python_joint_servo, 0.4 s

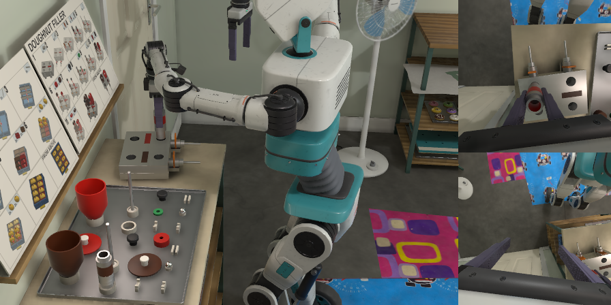R joints -13 130 25 108 -51 84 -150, 382 -336 297, 0 0 -100, 0 100 0, 128. L joints 88 -1 -83 53 84 -95 78, 552 -14 130, 0 0 -100, -41 91 0, 38. Torso joints 351. Base. Camera -351 1618 1128, 31 -79 -52, -93 -37 1
right.servo_j([-0.227, 2.273, 0.433, 1.892, -0.884, 1.474, -2.617])
right.gripper.move(0.128)
left.servo_j([1.536, -0.023, -1.446, 0.918, 1.469, -1.654, 1.355])
left.gripper.move(0.038)
torso.move(0.351)
base.move(0.000, 0.000, 0.000)

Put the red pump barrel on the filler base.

right.servo_j([-0.226, 2.273, 0.432, 1.893, -0.884, 1.474, -2.617])
left.servo_j([1.520, -0.022, -1.451, 0.920, 1.457, -1.641, 1.355])
left.gripper.move(0.028)
